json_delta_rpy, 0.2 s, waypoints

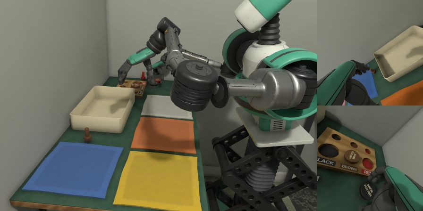R 443 -571 50, 0 0 -100, 90 -44 -1, 69, tips 15 5 124, 24 89 125, 6 90 125, -10 40 66, -21 39 59. L 496 -25 244, 0 0 -100, -100 0 0, 96, tips 15 12 123, 21 -106 124, 4 -106 125, -13 -107 122, -28 -104 102. Base. Camera 409 823 557, 0 -90 -44, -100 -3 4

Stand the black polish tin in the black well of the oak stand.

{"right": {"position": {"x": 6.2, "y": -7.8, "z": 0.0}, "rotation": {"roll": -0.4, "pitch": 0.0, "yaw": -5.7}, "grip": 0.68, "thumb": {"thumb_x": -0.1, "thumb_y": 0.4, "thumb_z": 0.0}, "index": {"index_x": 0.0, "index_y": -1.3, "index_z": 0.0}, "middle": {"middle_x": 0.0, "middle_y": -1.5, "middle_z": 0.0}, "ring": {"ring_x": -0.1, "ring_y": 0.7, "ring_z": -0.3}, "little": {"little_x": -0.3, "little_y": 0.0, "little_z": 0.1}}, "left": {"position": {"x": 0.0, "y": 0.1, "z": 0.1}}, "base": {"forward": -0.4, "left": -0.2, "turn_left": 0.0}}
